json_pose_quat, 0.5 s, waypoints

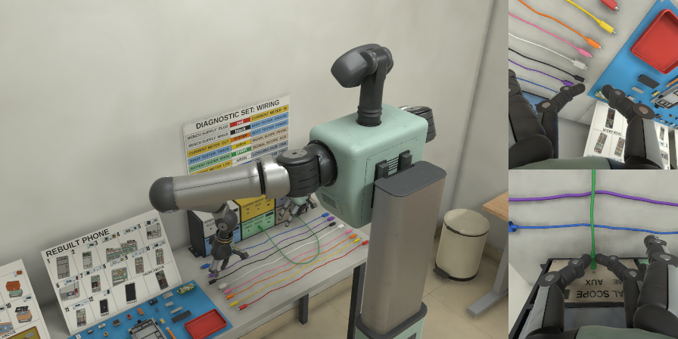R 567 -179 51, 19 2 -98, -8 100 1, 3, tips 0 -11 144, 23 78 145, 0 9 146, -23 78 145. L 389 320 123, 16 8 -98, -41 91 0, 24, tips 0 22 145, 23 -102 129, 0 -20 146, -23 -101 131. Base. Camera -785 951 1299, 72 -48 -50, -57 -82 -3
{"right": {"position": [0.567, -0.179, 0.051], "rotation": [0.096, -0.038, 0.995, 0.007], "gripper": 0.003, "thumb": [0.000, -0.011, 0.144], "index": [0.023, 0.078, 0.145], "middle": [0.000, 0.009, 0.146], "ring": [-0.023, 0.078, 0.145]}, "left": {"position": [0.389, 0.320, 0.123], "rotation": [0.088, -0.211, 0.973, 0.021], "gripper": 0.024, "thumb": [0.000, 0.022, 0.145], "index": [0.023, -0.102, 0.129], "middle": [0.000, -0.020, 0.146], "ring": [-0.023, -0.101, 0.131]}, "base": [0.000, 0.000, 0.000]}

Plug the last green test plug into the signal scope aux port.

{"right": {"position": [0.573, -0.178, 0.052], "rotation": [0.096, -0.039, 0.995, 0.007], "gripper": 0.000, "thumb": [0.000, 0.015, 0.128], "index": [0.023, 0.078, 0.146], "middle": [0.000, -0.031, 0.117]}, "left": {"rotation": [0.088, -0.210, 0.973, 0.019], "gripper": 0.023, "index": [0.023, -0.103, 0.129], "ring": [-0.023, -0.103, 0.129]}}
